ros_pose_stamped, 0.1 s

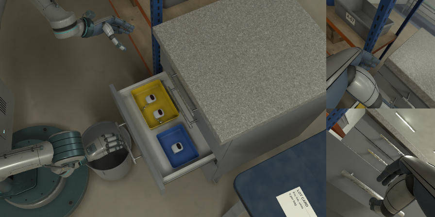R 457 -21 45, 69 27 -67, 62 24 74, 37, tips 15 21 122, 21 74 123, 4 74 123, -12 74 119, -28 76 108. L 556 225 386, 75 -40 -53, -29 -92 27, 93, tips 15 10 122, 21 -103 119, 4 -105 123, -13 -106 119, -28 -102 98. Camera 592 -520 1374, 5 42 -91, 99 -12 0
right_pose: {position: {x: 0.4574, y: -0.0214, z: 0.0452}, orientation: {x: 0.516, y: 0.754, z: 0.334, w: 0.230}}
right_gripper: {position: 0.0372}
right_thumb: {thumb_x: 0.0149, thumb_y: 0.0214, thumb_z: 0.1219}
right_index: {index_x: 0.0209, index_y: 0.0736, index_z: 0.1227}
right_middle: {middle_x: 0.0040, middle_y: 0.0737, middle_z: 0.1228}
right_ring: {ring_x: -0.0124, ring_y: 0.0742, ring_z: 0.1193}
right_little: {little_x: -0.0279, little_y: 0.0759, little_z: 0.1075}
left_pose: {position: {x: 0.5557, y: 0.2254, z: 0.3862}, orientation: {x: 0.872, y: -0.069, z: 0.445, w: 0.193}}
left_gripper: {position: 0.0931}
left_thumb: {thumb_x: 0.0150, thumb_y: 0.0098, thumb_z: 0.1220}
left_index: {index_x: 0.0213, index_y: -0.1034, index_z: 0.1191}
left_middle: {middle_x: 0.0040, middle_y: -0.1049, middle_z: 0.1229}
left_ring: {ring_x: -0.0126, ring_y: -0.1056, ring_z: 0.1194}
left_little: {little_x: -0.0283, little_y: -0.1015, little_z: 0.0984}

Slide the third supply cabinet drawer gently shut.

right_pose: {position: {x: 0.4632, y: -0.0195, z: 0.0412}, orientation: {x: 0.516, y: 0.754, z: 0.335, w: 0.230}}
right_gripper: {position: 0.0309}
right_thumb: {thumb_x: 0.0149, thumb_y: 0.0264, thumb_z: 0.1219}
right_index: {index_x: 0.0209, index_y: 0.0696, index_z: 0.1227}
right_middle: {middle_x: 0.0040, middle_y: 0.0687, middle_z: 0.1228}
right_ring: {ring_x: -0.0124, ring_y: 0.0692, ring_z: 0.1193}
right_little: {little_x: -0.0279, little_y: 0.0709, little_z: 0.1075}
left_pose: {position: {x: 0.5560, y: 0.2255, z: 0.3868}, orientation: {x: 0.872, y: -0.069, z: 0.445, w: 0.193}}
